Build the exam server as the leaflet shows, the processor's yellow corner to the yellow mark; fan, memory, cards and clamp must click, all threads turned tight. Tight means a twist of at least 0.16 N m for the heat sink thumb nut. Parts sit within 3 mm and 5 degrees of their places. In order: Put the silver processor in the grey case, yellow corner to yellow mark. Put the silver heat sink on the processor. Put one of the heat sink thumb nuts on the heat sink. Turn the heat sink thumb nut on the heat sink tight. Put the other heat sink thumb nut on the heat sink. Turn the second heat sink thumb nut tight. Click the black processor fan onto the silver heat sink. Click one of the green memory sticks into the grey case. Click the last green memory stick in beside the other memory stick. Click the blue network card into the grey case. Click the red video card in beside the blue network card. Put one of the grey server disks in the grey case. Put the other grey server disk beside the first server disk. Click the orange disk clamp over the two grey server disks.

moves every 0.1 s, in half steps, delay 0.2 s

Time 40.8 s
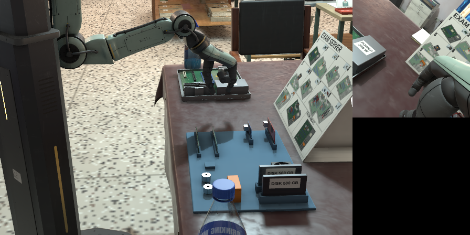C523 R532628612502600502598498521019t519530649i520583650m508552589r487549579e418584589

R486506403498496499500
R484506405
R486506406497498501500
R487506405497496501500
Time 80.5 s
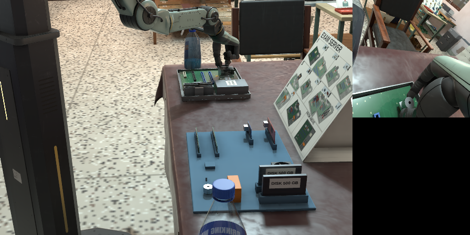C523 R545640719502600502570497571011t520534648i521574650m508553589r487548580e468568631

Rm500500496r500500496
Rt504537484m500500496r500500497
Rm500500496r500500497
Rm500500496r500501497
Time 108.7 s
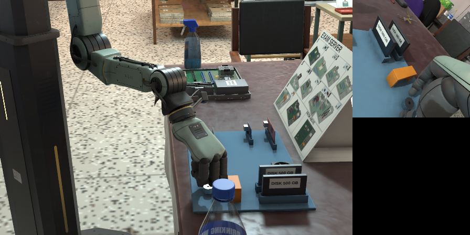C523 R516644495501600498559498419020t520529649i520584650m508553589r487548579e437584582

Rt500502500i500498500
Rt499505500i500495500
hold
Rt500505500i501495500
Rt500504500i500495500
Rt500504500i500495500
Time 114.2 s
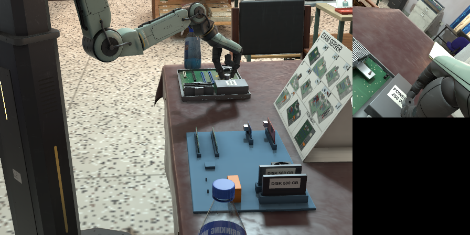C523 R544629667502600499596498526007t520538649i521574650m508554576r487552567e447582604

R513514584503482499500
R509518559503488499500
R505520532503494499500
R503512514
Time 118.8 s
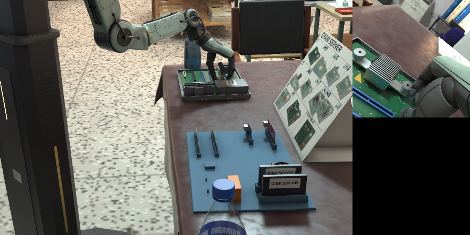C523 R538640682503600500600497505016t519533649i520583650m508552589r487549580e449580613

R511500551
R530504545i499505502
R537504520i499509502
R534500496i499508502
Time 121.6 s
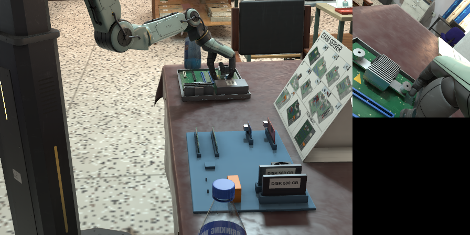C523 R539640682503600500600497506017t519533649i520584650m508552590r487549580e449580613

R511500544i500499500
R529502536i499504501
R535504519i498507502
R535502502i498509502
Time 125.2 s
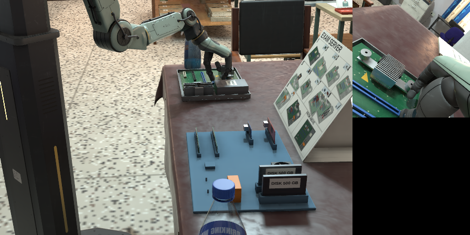C523 R537639688503600500600497506011t519533649i522571648m508552590r487549580e451579616

R534502499i498508502
R523498484i499506501
R512498475
R500500468i499502500
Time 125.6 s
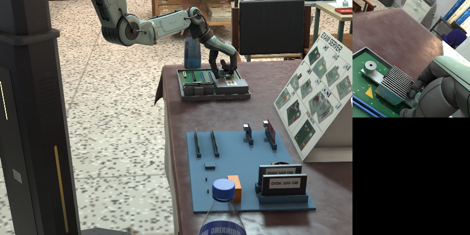C523 R544640690502600500600498506015t519533649i520580650m508552590r487549580e455577619

R489500466
R477502473i500498499
R471500485i500496499
R471500500i500495499
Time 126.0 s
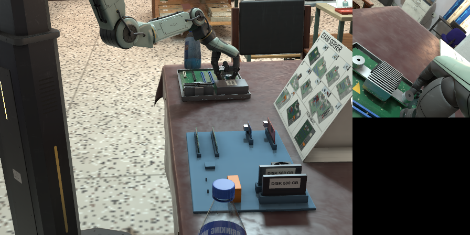C523 R542640683503600500600497506017t519533649i520585651m508552590r487549580e452579614

R474500517i500495499
R485500529i500494499
R498498542
R514500548i500499500
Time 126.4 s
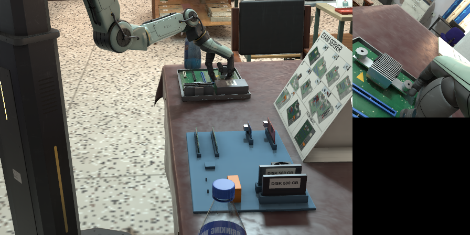C523 R537640683503600500600497505014t519533649i520578649m508552590r487549580e449580613

R530502537i499505502
R537502517i498508502
R534500499i498509502
R524498482i499506501
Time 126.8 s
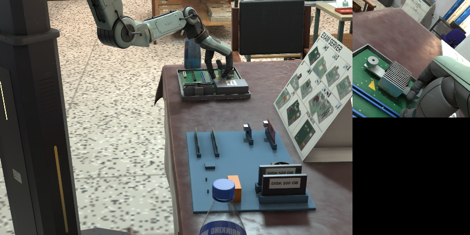C523 R540640691503600500600497506012t519533649i521574649m508552590r487549580e454577619

R512498472i499505501
R497500469
R486500467
R479502474i500497499
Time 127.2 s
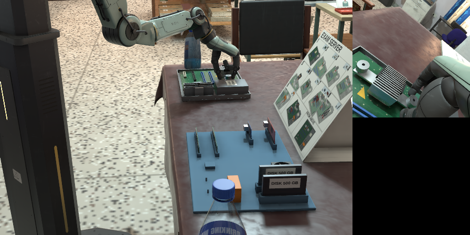C523 R545640687502600500600498506016t519533649i520583651m508552590r487549580e454578617

R473500487i500496499
R472500503i500495499
R475500519
R486500532i500495499
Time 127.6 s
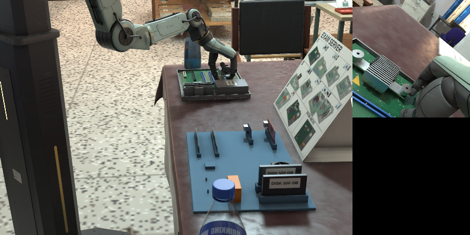C523 R539640682503600500600497506016t519533649i520583651m508552590r487549580e449580612

R502500540i500497499
R518500541
R532502531i499506501
R536502515i498508502
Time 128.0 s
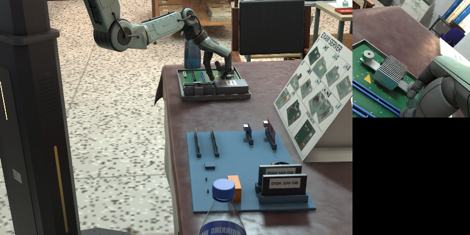C523 R537639688503600500600497506011t519533649i521572648m508552590r487549580e451579617

R532500495i498510502
R522498481i498507501
R510498471i499505501
R501500477
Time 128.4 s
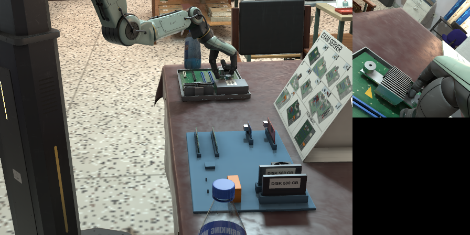C523 R544640690502600500600498506015t519533649i520580650m508552590r487549580e455577619

R501500488i500499500
hold
Ri500497500
Ri500497500
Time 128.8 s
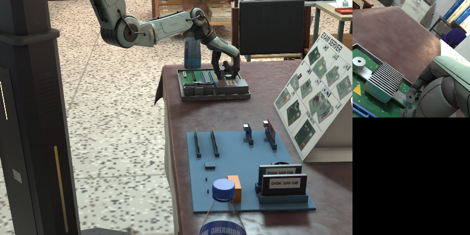C523 R545640686502600500600498506017t519533649i520584651m508552590r487549580e454578617

R499500502i500496499
R502500501
R509500504i500496499
R516498508500498500500i500496499
R511498505500484500500
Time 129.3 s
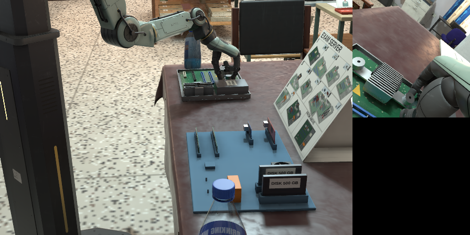C523 R545640686503600500600497506015t519533649i520581650m508552590r487549580e455578618

R504500501500470500500i500501500
R501500498500466500500
R498498499500466500500
R500500500501466498500
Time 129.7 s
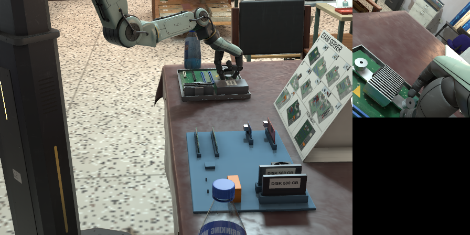C523 R547640687502600500598498522014t519533649i520579650m508552590r487549580e456578616

R502500501503466499500
R501500498502466501500
R500500500500466500500
R500500500500466500500
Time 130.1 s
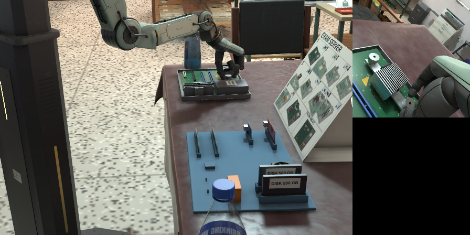C523 R547640687502600501587497550015t519533649i520580650m508552590r487549580e456579613

R500500500502466501500
R501500498502466501500
R501500498500470500500
R500500500500482500500
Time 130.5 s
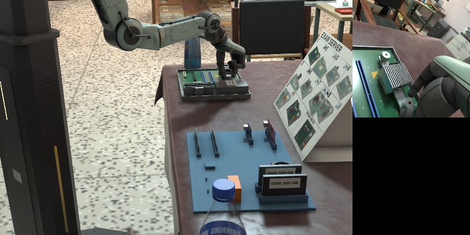C523 R547640687502600502573497568015t519533649i520580650m508552590r487549580e458578611

hold
hold
Rt500503500i500499500
Rt500506500i500496500
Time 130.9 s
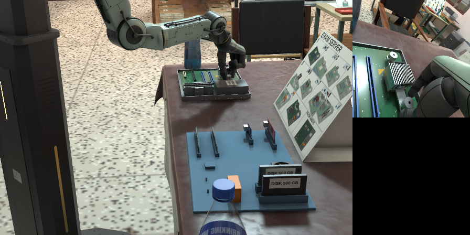C523 R547640687502600502565497576015t519533649i520580650m508552590r487549580e460578611

hold
Rt500500499i500496500
Rt500499499i501496500
Ri501496500
Ri500496500
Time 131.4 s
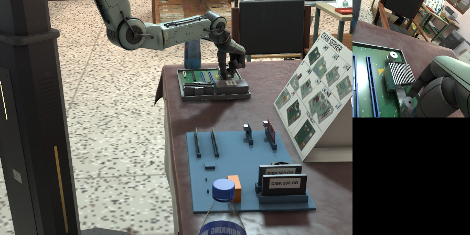C523 R547640687502600502565497576010t519535649i521576650m508552590r487549580e460578611

Ri499500500
Rt501516496i502486495m500500498r500500498
Rt503531490i505472488m500499496r500500496
Rt505540483i508463481
Rt505538484m500500496r500500496
Rt505539483i507463481m500500496r500500497
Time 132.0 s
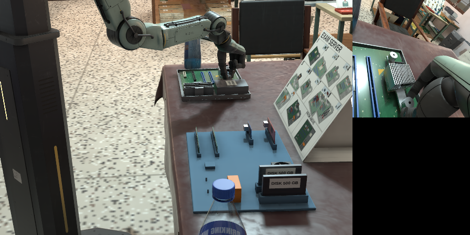C523 R547640687502600502565497576006t519537648i521571649m508552586r487549576e460578611

Rm500500496r500500497
Rm500500496r500501497
hold
Rm500500496r500501497
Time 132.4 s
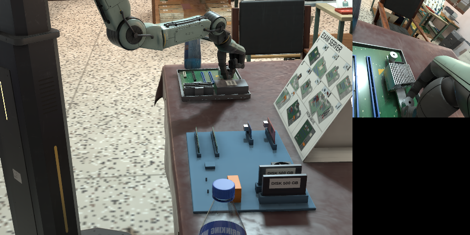C523 R547640687502600502565497576005t518537648i522571650m508552582r487549572e460578611

hold
Rt507538483m500501497r500501497
R500500500500506500500
R500500500500524500500
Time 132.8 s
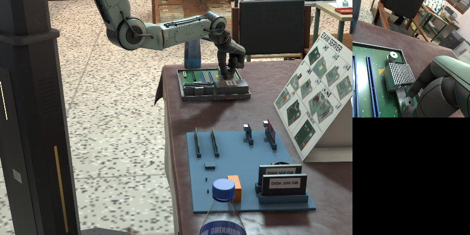C523 R547640687502600502565497576006t518537648i522571650m508552578r487550569e460578611

R500500500500542500500m500501499r500501499
R500498500500548500500
R500498500500546500500
R502498501498530499500
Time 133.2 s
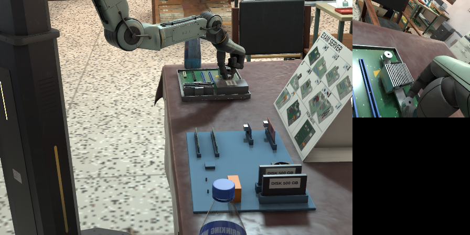C523 R547640687502600502580497560006t517538648i523571650m508554576r487551568e456579612

hold
Rt509538483
hold
R500498500500504500500
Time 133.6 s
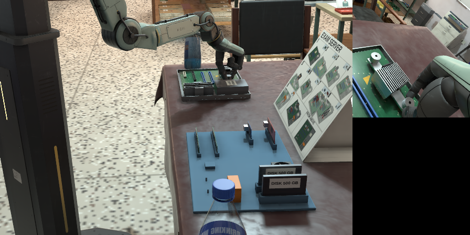C523 R547640687502600501590497544006t517538648i523571650m508554576r487552567e456579613

R500500500500522500500
R500500500500542500500
R500498500500550500500t509539483
R500498500500538500500
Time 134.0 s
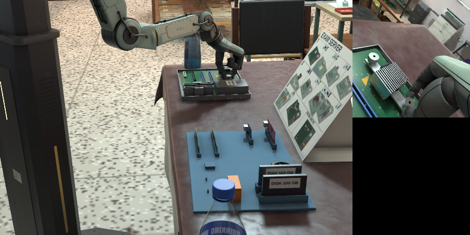C523 R547640687502600501594497533006t518538648i523571650m508554576r487552567e455578615

R502498501498518499500
hold
Rt510539483i506464482
hold
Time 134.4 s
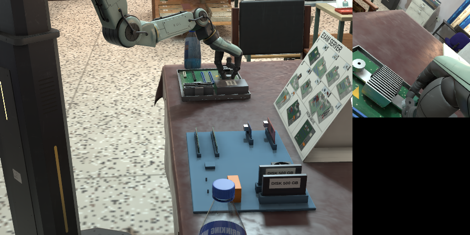C523 R547640687503600500599497511006t518537648i523571650m508554576r487552567e456577618

hold
hold
R502500501502526501500
R502500501502552501500
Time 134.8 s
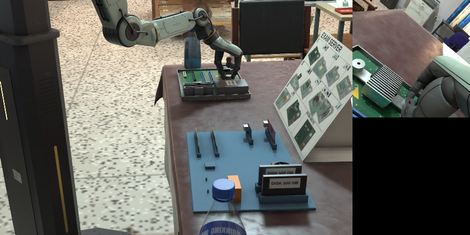C523 R547640687503600500599497511007t519537648i522571650m508554576r487552567e456577618

R501500503500554500500
R501498503498534499500
hold
hold
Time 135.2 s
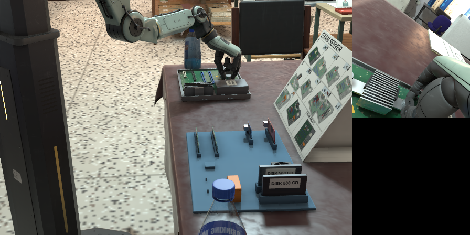C523 R547640687503600500598497479007t519537648i521571650m508554576r487552567e459574625

R502498501499504502500
R502500501499530502500
R501500503500558500500
R501498503500554500500
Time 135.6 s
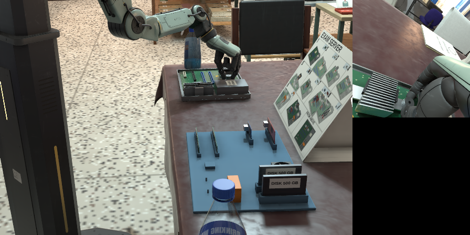C523 R547640687502600499596497472007t520537648i522571650m508554576r487552567e461572628

R502498501500526500500
R502498501
hold
hold
